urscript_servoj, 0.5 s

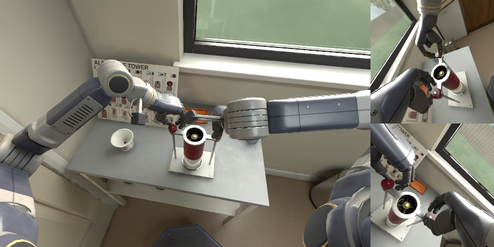R joints 44 99 -91 130 59 -88 98, 401 -136 253, 1 1 -100, 98 -17 0, 16, tips 27 35 122, 23 64 125, 4 68 125, -10 43 57, -22 42 51. L joints 32 70 -70 99 82 -75 -16, 444 6 251, 1 -1 -100, -22 97 -1, 13, tips 3 -41 118, 24 -72 125, 6 -66 123, -10 -42 56, -22 -42 51. Torso joints 609. Base. Head -5 52. Camera 110 -7 683, 62 -6 -79, -9 -100 0
servoj([0.7712, 1.7211, -1.5840, 2.2714, 1.0266, -1.5384, 1.7174]) # right
rq_move(211) # right
set_thumb([0.027, 0.035, 0.122]) # right
set_index([0.023, 0.064, 0.125]) # right
set_middle([0.004, 0.068, 0.125]) # right
set_ring([-0.010, 0.043, 0.057]) # right
set_little([-0.022, 0.042, 0.051]) # right
servoj([0.5499, 1.2218, -1.2208, 1.7363, 1.4242, -1.3174, -0.2767]) # left
rq_move(221) # left
set_thumb([0.003, -0.041, 0.118]) # left
set_index([0.024, -0.072, 0.125]) # left
set_middle([0.006, -0.066, 0.123]) # left
set_ring([-0.010, -0.042, 0.056]) # left
set_little([-0.022, -0.042, 0.051]) # left
set_torso([0.609])
set_base([0.000, 0.000, 0.0000])
set_head([-0.0890, 0.9004])

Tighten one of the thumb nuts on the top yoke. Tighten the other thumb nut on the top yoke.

servoj([0.9885, 1.7384, -1.4146, 2.3266, 1.1539, -1.5332, 1.5355]) # right
rq_move(136) # right
set_thumb([0.016, 0.017, 0.124]) # right
set_index([0.023, 0.076, 0.126]) # right
set_middle([0.006, 0.077, 0.125]) # right
set_ring([-0.010, 0.041, 0.063]) # right
set_little([-0.021, 0.038, 0.058]) # right
servoj([0.5005, 1.1735, -1.2683, 1.9621, 0.8826, -1.4624, 0.6318]) # left
rq_move(143) # left
set_thumb([0.016, -0.019, 0.124]) # left
set_index([0.024, -0.073, 0.125]) # left
set_middle([0.007, -0.073, 0.125]) # left
set_ring([-0.010, -0.041, 0.063]) # left
set_little([-0.022, -0.040, 0.057]) # left
set_base([0.000, 0.000, -0.0003])
